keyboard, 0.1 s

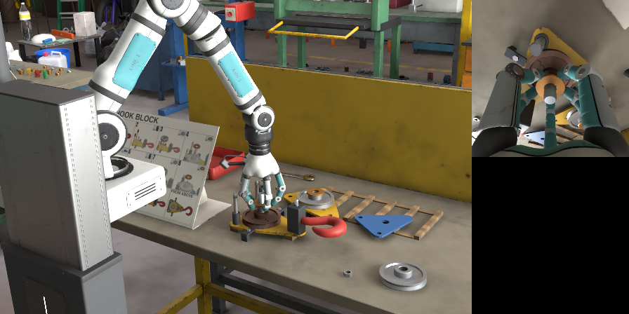R 41 756 1636, 0 100 1, 81 -1 58, 45, tips 0 -31 146, 30 -9 146, 18 25 146, -17 25 146, -29 -10 146. Base. Camera 833, -1 35 94, 100 4 0

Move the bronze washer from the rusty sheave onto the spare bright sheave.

> r13 x15
